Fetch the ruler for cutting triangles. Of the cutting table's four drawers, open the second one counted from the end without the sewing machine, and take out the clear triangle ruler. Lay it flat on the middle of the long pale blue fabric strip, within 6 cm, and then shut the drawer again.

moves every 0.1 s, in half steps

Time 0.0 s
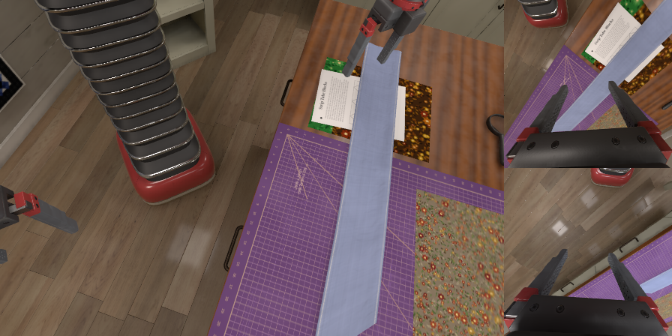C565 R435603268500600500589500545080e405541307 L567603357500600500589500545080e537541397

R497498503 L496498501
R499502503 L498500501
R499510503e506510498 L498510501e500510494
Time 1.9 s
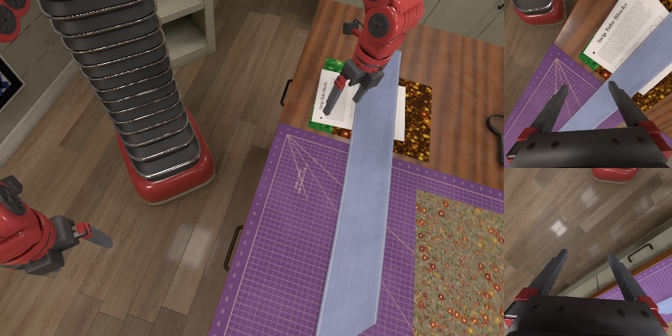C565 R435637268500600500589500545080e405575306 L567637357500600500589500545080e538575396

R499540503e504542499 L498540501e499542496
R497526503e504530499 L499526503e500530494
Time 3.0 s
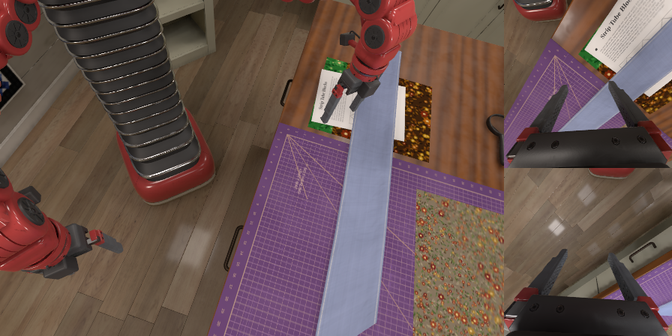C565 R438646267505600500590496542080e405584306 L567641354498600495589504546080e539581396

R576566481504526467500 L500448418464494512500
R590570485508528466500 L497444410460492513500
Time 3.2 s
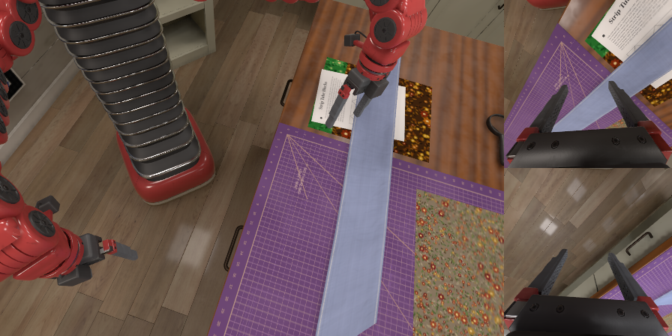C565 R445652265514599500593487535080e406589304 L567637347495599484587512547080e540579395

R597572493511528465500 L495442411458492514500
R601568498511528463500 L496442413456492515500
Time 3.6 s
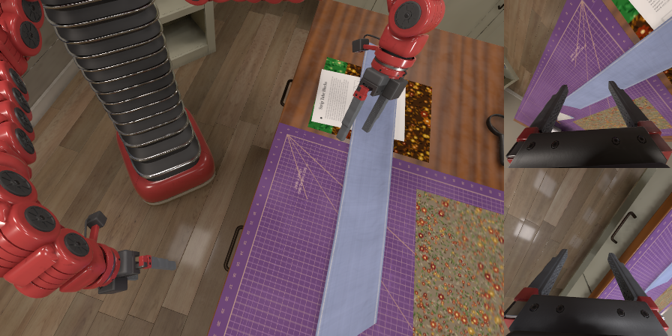C565 R463665264535594503592465518080e409602302 L567626330487590459583533545080e543577393

R587562519504528463460e500614525 L487454422459490516500
R573562530503530465500e498626545 L482460428461490517500
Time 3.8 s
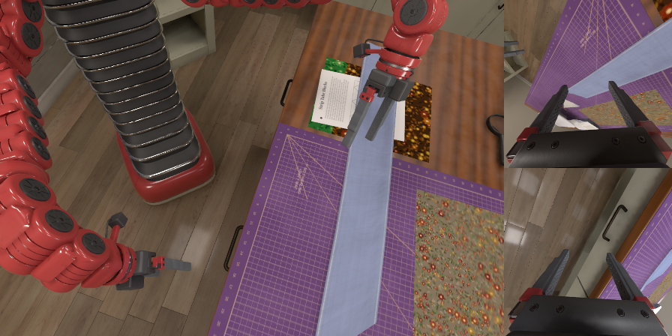C565 R469669264543590502590457512074e409612304 L567623324485585450581540544080e544580393

R558562535501532466461e494624563 L478464434461490517500
R546552542498530469500e500614580 L468476443465492516500
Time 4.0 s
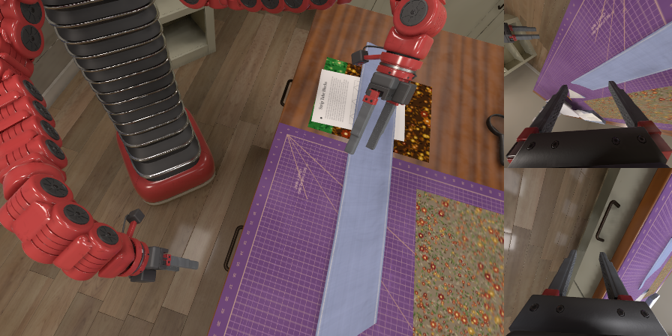C565 R476675267552585498585448503045e409623309 L565620318482578440577549541080e545583393

R537544542497526473500e512600593 L457490453469492515500
R533538542496524476500e528588596 L451498460473494515500
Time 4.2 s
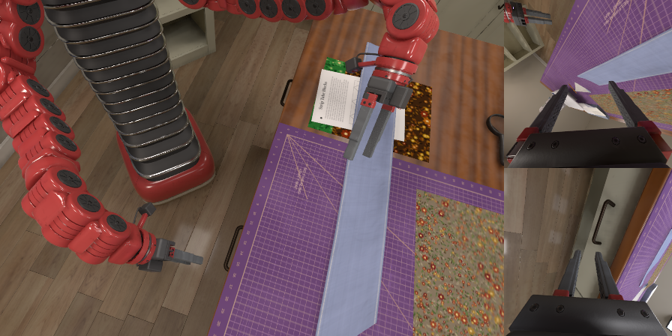C565 R480682272560579492579439494027e410633318 L561618312480569430572559537080e545591394

R533532542497522478500e550582604 L442506467477496514500e482584498
R532532544497522480500e565576605 L434514474483498512500
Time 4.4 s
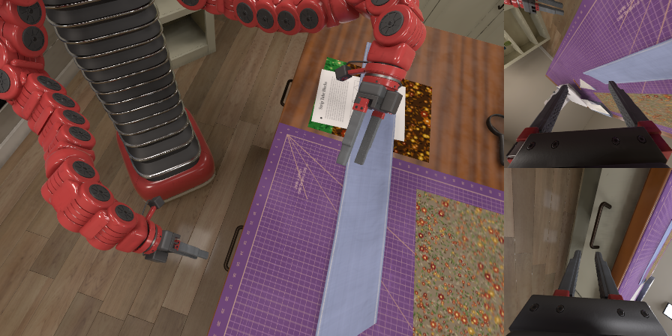C565 R484685275565575487574433490027e414640327 L557619308478563425569564533080e544599393

R529534547497520480500 L425518479484500510500
R525532544498518482500e553568590 L428520482488500508500e474560486
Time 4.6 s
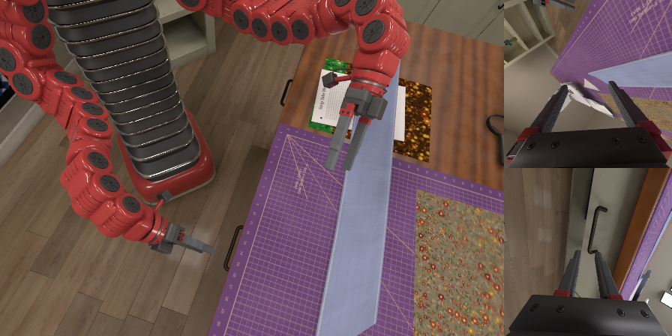C565 R486688279569570482569429485027e420647337 L550620306476558422567568531080e541607392

R525524538499516484500e539560571 L435518484490502508500e459568478
R520512527498512488500e524544545 L453512491494502506500e475540483
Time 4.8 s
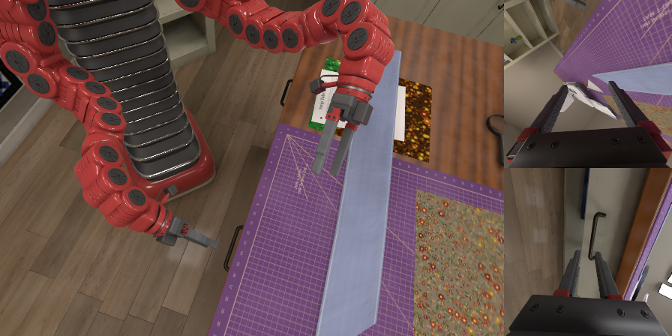C565 R489690283572566478564425482027e424652344 L545622305475555421565571528080e537612391

R511506515500506494500e510522522 Le484536484
L489502499
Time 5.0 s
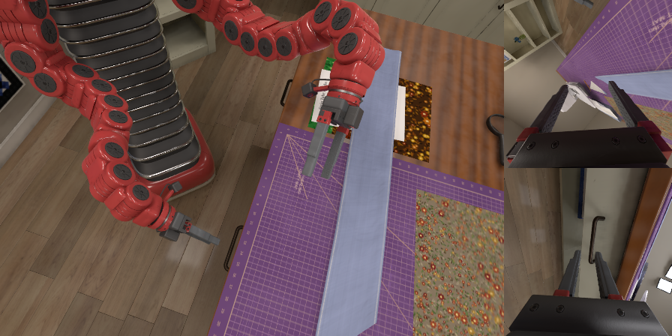C565 R490692284573564476561423480027e425655348 L542623304474553420564572527080e535616390

R501496502
R498496501 L496498501500500500500
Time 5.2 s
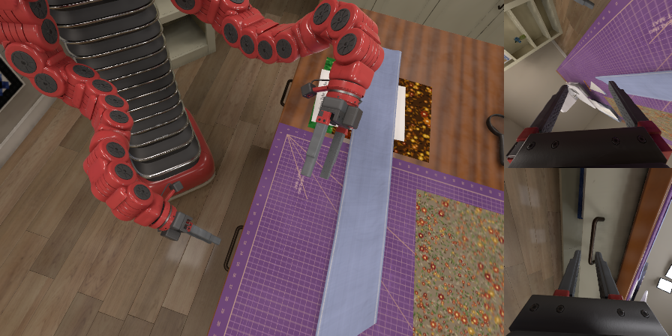C565 R490692285573564476561423480027e425655348 L542623304473554420564572527080e535617389

hold
R498496501 L496498501
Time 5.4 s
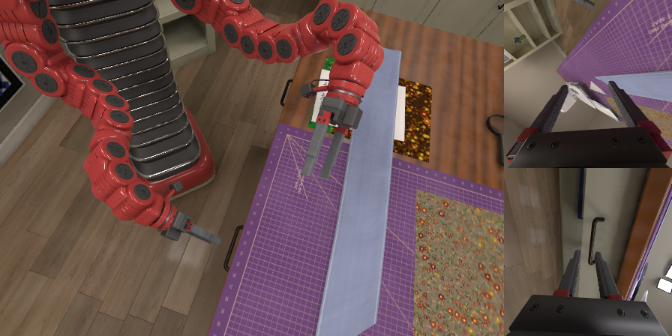C565 R490692285573564476561424480027e425655348 L542623304473554420564572527080e535617389

R498496501
R496494501 L494496500
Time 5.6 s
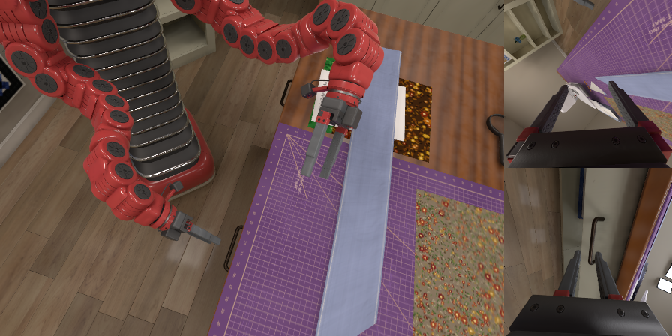C565 R490692285573564476561423480027e425655348 L542624304473554420564572527080e535617389

hold
R496494501
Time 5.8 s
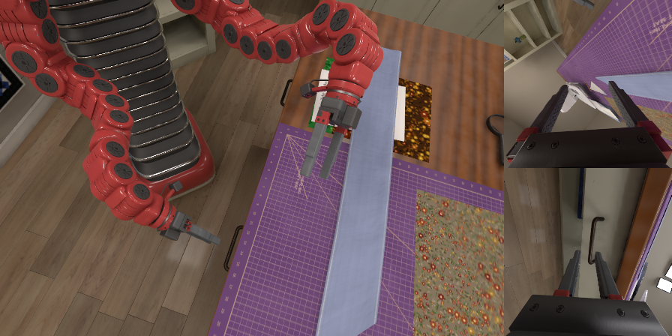C565 R490691285573564476561423480027e425655348 L541623304473554420564572527080e535617389

L496496501
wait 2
R517512494
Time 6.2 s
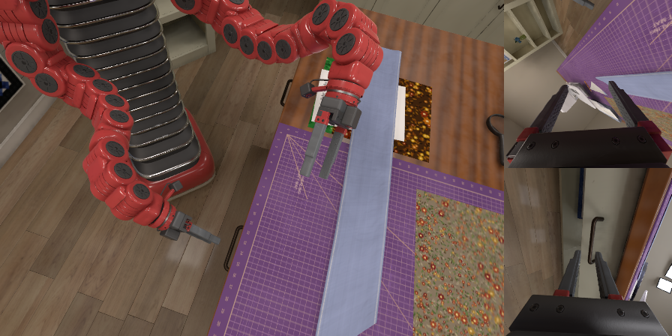C565 R490691285573564476561423480027e425655348 L541623304473554420564572527080e535617389

R540526489
R558540485
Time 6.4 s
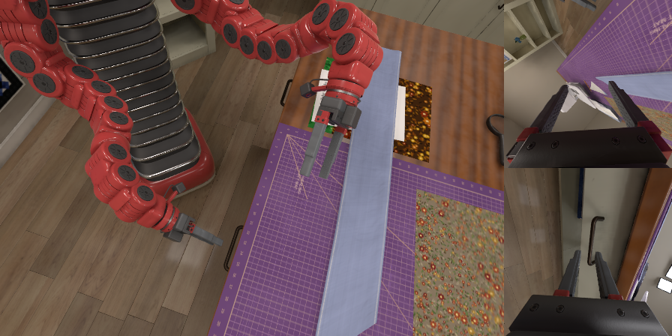C565 R493693283573564476561424480027e425655346 L541623304473554420564572527080e535617389

R563546485
R556542485
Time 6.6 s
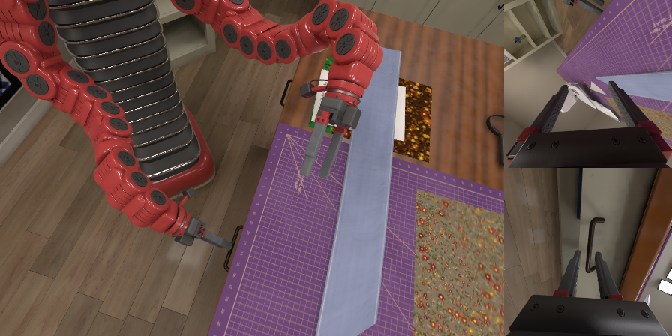C565 R498696282573565476561424480027e424655341 L541623304473554420564572527080e535617389

R542534488
R523520492
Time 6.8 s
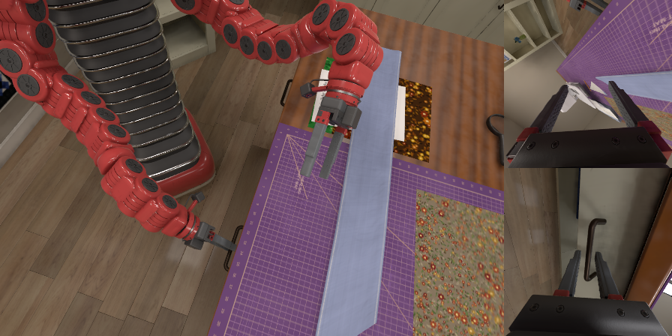C565 R504701280572565476562424480027e424655336 L541623304474554420564572527080e535617389

hold
R500500500
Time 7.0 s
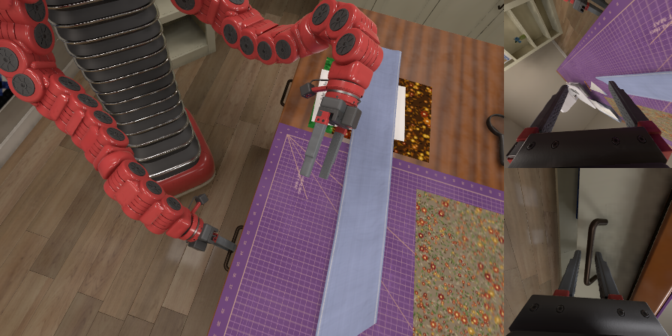C565 R506702280573565476561424480027e423654335 L541623304473554420564572527080e535617389

R499498503499500498473
hold
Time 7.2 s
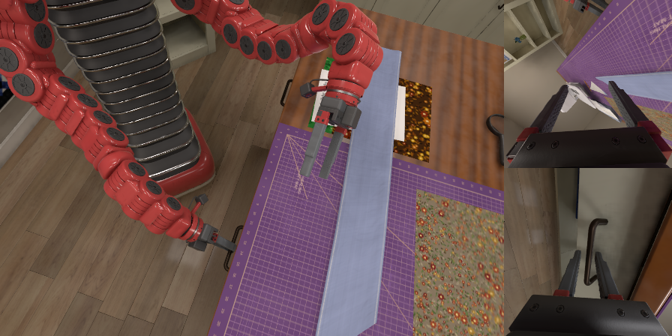C565 R506702280573564476561423480027e423654335 L541623304473554420564572527080e535617389

hold
hold
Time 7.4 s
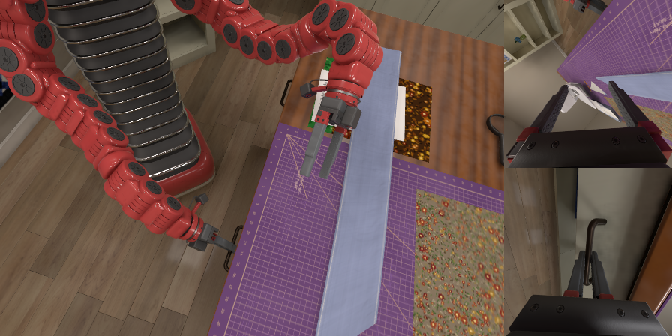C565 R506702280573564476561423480011e423654335 L541623304473554420564572527080e535617389

hold
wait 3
R477506508
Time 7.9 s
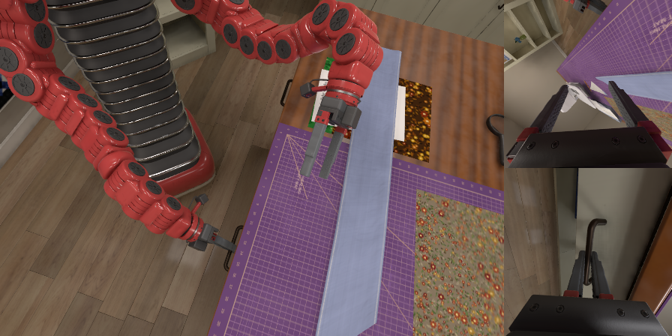C565 R506702280573564476561423481011e423654335 L541623304473554420564572527080e535617389

R456508515
R428510524501500502500
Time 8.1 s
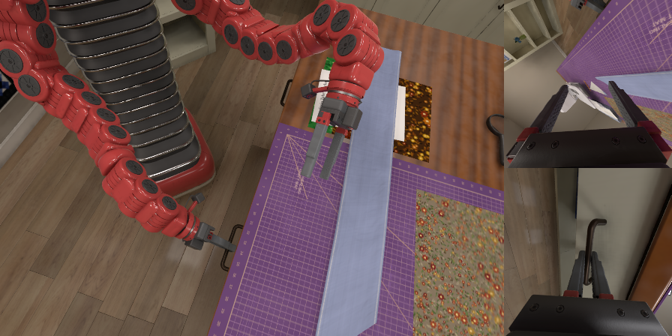C565 R502702281574563476560422481011e423656338 L542624304473554420564572527080e535617389

R415510529
R408512529
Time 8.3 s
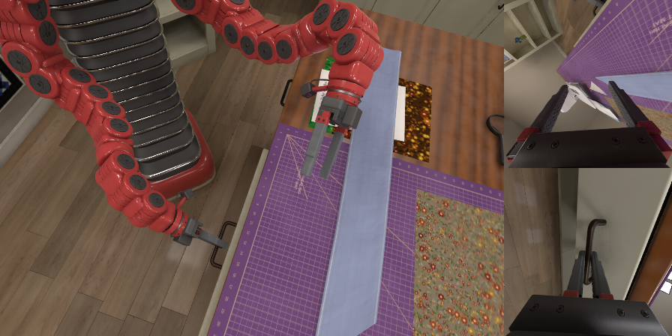C565 R496701283574563476560422481011e423659345 L541623304473553420564572527080e535617389

R408512529
R406514529e484526541
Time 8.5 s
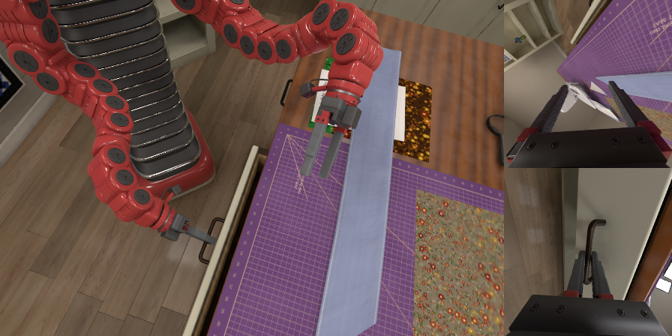C565 R488701286574563476560422481011e423661350 L541623304473553420564572527080e535617389

R406514529
R408516527
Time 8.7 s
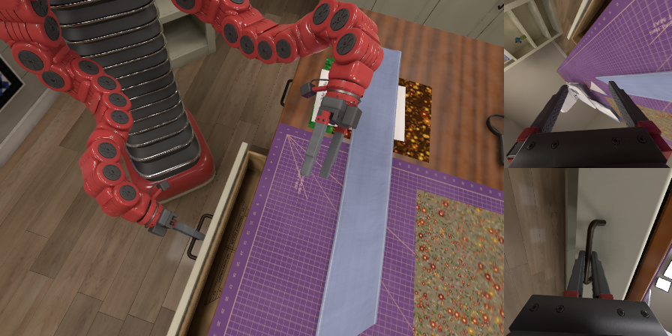C565 R478701289574562476560422481011e421663354 L541623304473553420564572527080e535617389

R408516527
R513498496500500500500
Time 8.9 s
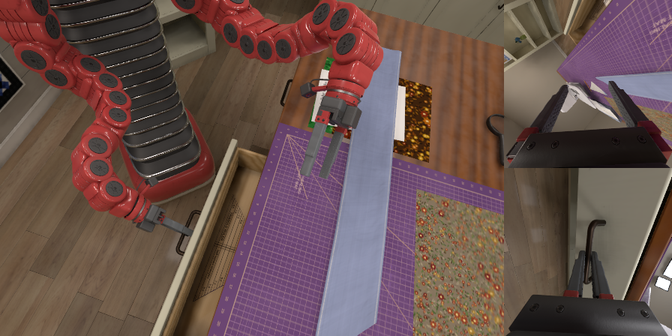C565 R471701292574562476560422481011e419664357 L541623304473553420564572527080e535617389

R544498485
hold
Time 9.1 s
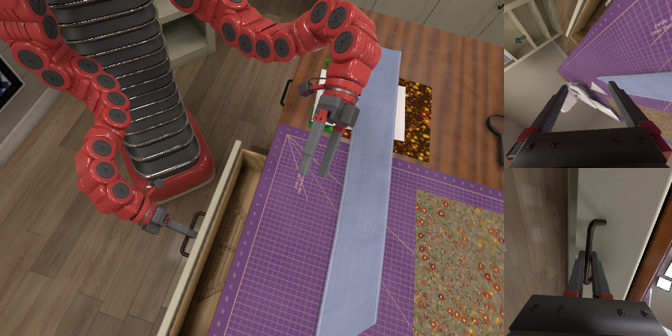C565 R477701290574563476560422481011e420664355 L540623304473554420564572527080e535617389

R513494496 L503502497
R504494501 L501498502
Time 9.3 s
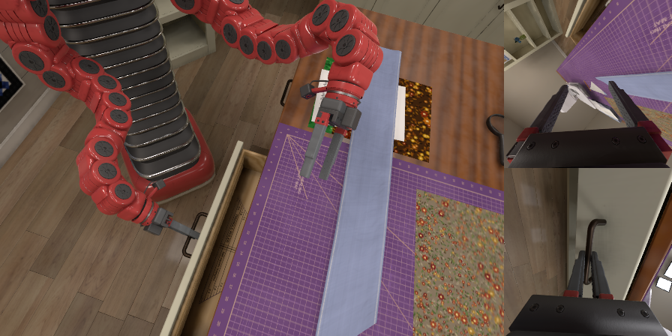C565 R477701290574563476560422481011e420663355 L541624304473554420564572527080e535617389

hold
R504494499
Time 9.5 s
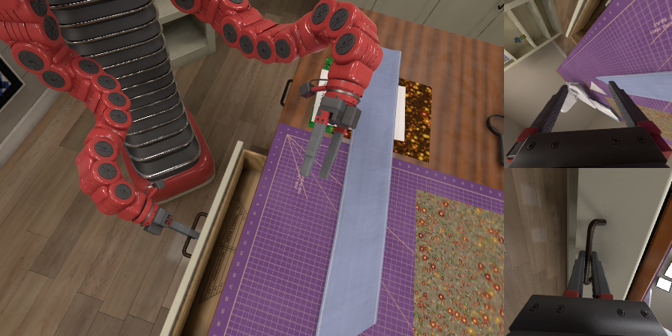C565 R477701290574563476560422481011e420663355 L541623304473554420564572527080e535617389

hold
hold
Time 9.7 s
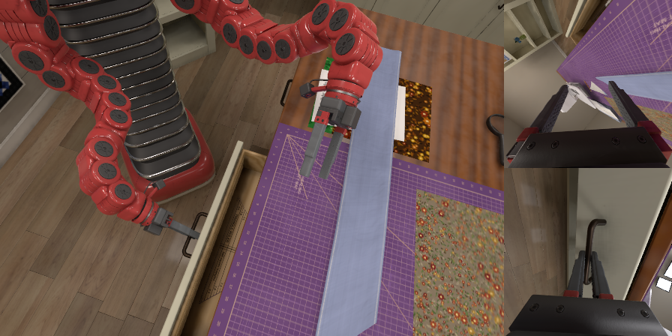C565 R477701290574563476560422481011e420663355 L541623304473554420564572527080e535617389

R492498503
R475504508500500500500
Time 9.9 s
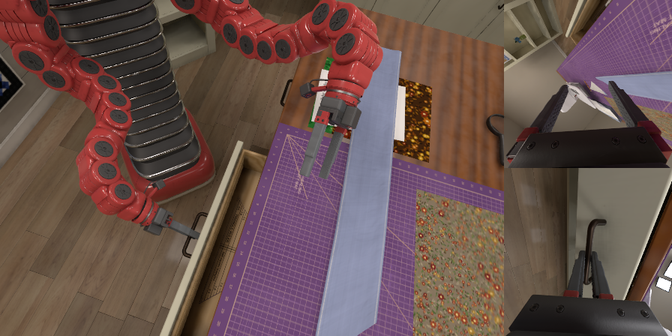C565 R477701290574563476560422481011e420663355 L541623304473554420564572527080e535617389

R454508515503500501500
R436508522
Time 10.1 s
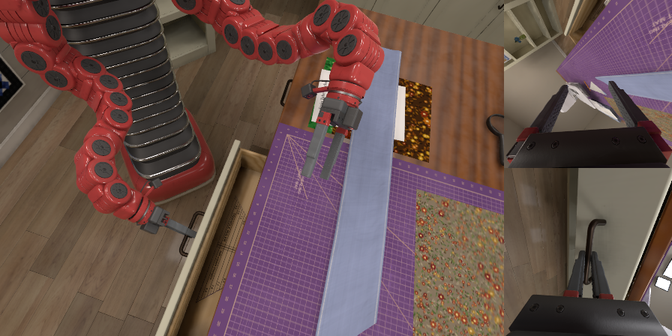C565 R474701291574562476560422481011e420664356 L542624304473554420564572527080e535617389

R430510524 L494494502
R428510524 L494496502
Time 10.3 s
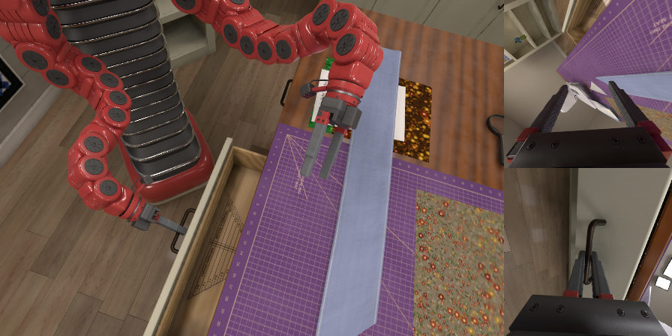C565 R467701293574562476559422481011e418665358 L541623304473554420564572527080e535617389

R430510524 L496496501
R432510523 L498496501
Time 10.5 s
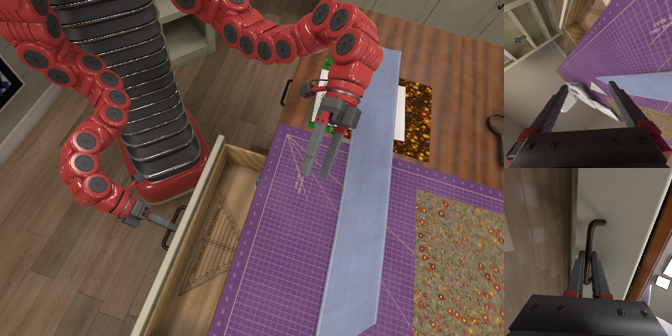C565 R461701295574562476559422481011e415666360 L541623304473554420564572527080e535617389

R434510522 L498496501
R434510522
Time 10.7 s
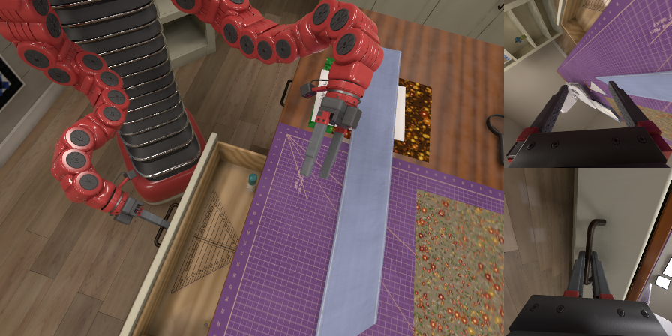C565 R456701297574562476559422481011e413667361 L541623304473554420564572527080e535617389

R445510518
R466510511e473524501
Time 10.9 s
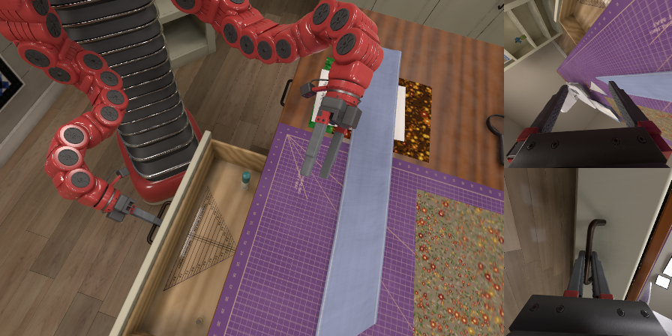C565 R452701298574562476559422481011e411667361 L541623304473553420564572527080e535617389

Re470532498
Re465536495
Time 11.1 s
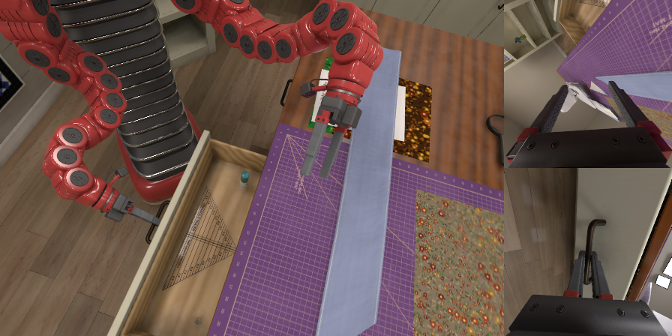C565 R452701298574562476560422481011e409670361 L541623304473553420564572527080e535617389

Re463532496
Re462530494
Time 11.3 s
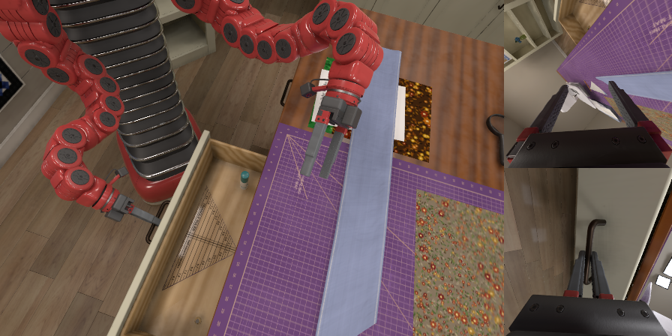C565 R452701298574562476560422481011e406672361 L541623304473553420564572527080e535617389

Re460528494
Re460528493
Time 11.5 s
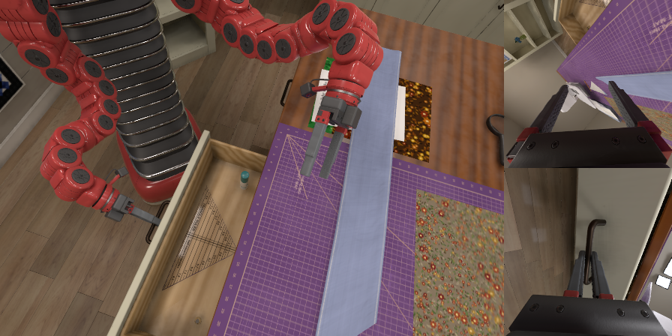C565 R452701298574563476560422481011e403675361 L541623304473553420564572527080e535617389

Re457524491
Re454522490
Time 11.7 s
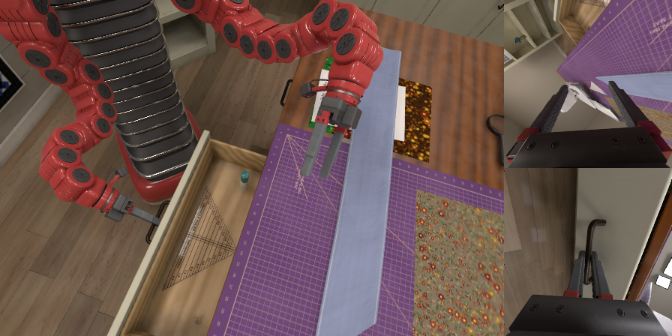C565 R452701298574563476560422481011e399677360 L541623304473553420564572527080e535617389

Re454518490
Re454516488
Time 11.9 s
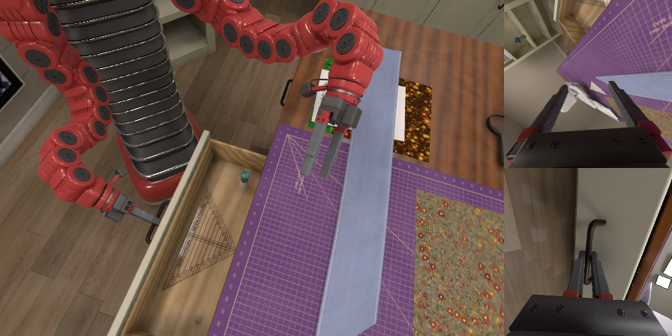C565 R452701298574562476560422481011e395678359 L541623304473553420564572527080e535617389

Re452514489
Re451510487
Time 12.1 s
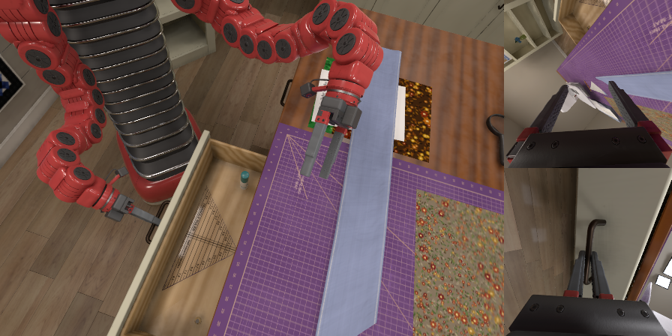C565 R452701298574562476560422481011e391679358 L541623304473553420564572527080e535617389

Re451506485
Re450502483
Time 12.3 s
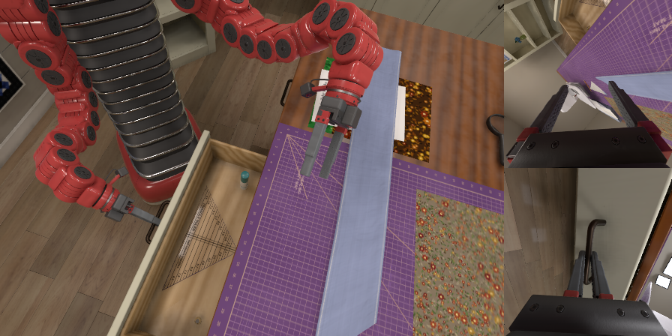C565 R452701298574562476560422481011e387680357 L541623304473553420564572527080e535617389

Re450498483
Re450494483
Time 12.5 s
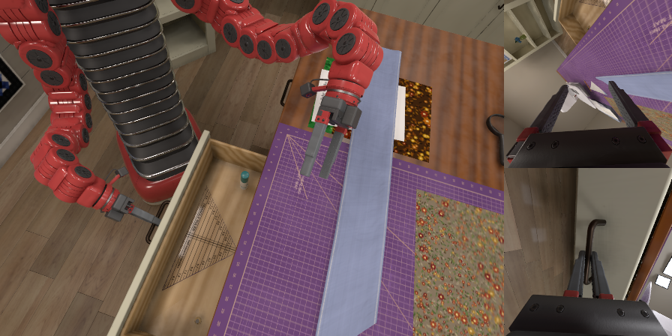C565 R452701298574562476559422481011e383680356 L541623304473553420564572527080e535617389

Re451490481
Re451486481
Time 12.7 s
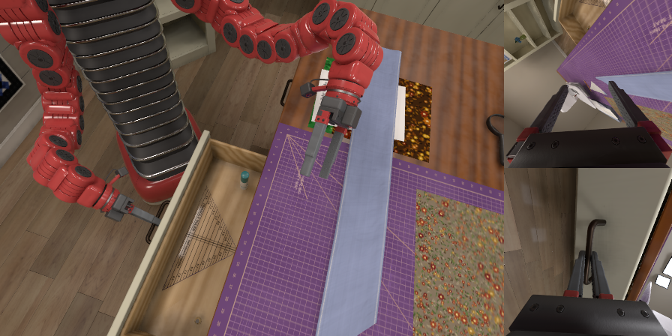C565 R452701298574562476559422481011e379679354 L541623304473553420564572527080e535617389

Re453482480
Re456478481
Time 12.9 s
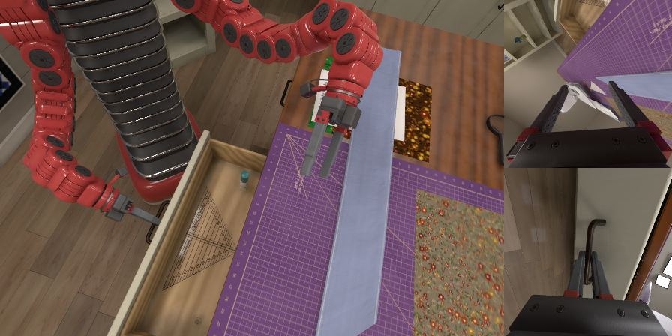C565 R452701298574562476559422481011e374678353 L541623304473553420564572527080e535617389

R491512503e459474480
R479510507e459478491 L482506502500502500460
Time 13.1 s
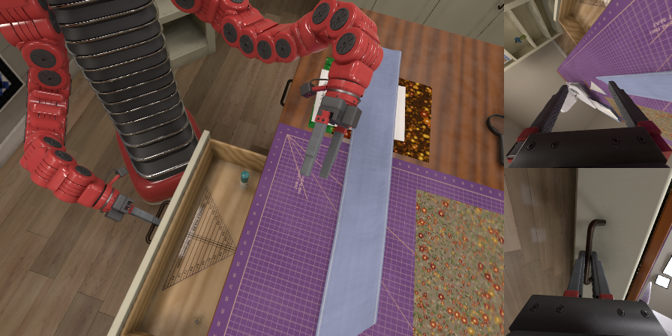C565 R452701298575562476559422481011e371675351 L541623304473553420564572527080e535617389

R458510514e455486505 L455520505500504500460
R447510518 L441528505503506501460
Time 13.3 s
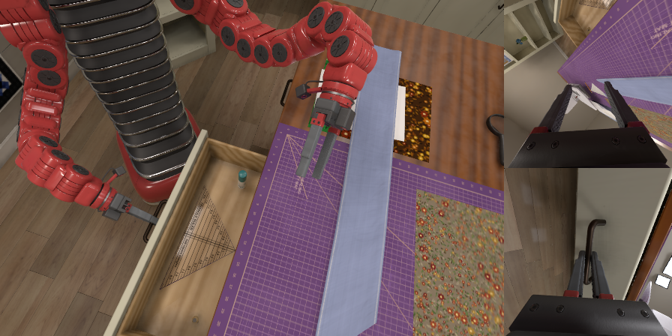C565 R449701299574562476559422481011e367674351 L537626304472553420564572526056e533619388

R454510515 L447522505503506501469
R468510511 L462514506
